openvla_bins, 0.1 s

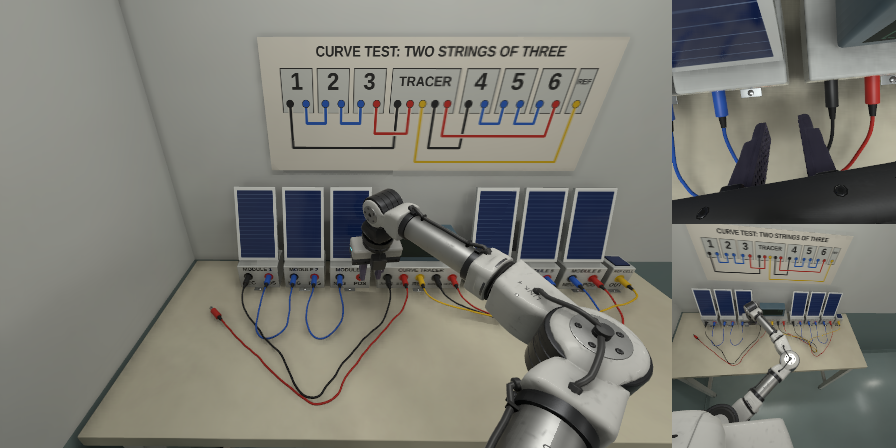R 86 127 745, -3 71 71, 99 -6 10, 29. Base. Head 0 30. Camera 569, 0 -87 -50

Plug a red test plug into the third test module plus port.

107 130 125 129 120 123 67 128 128 128 128 128
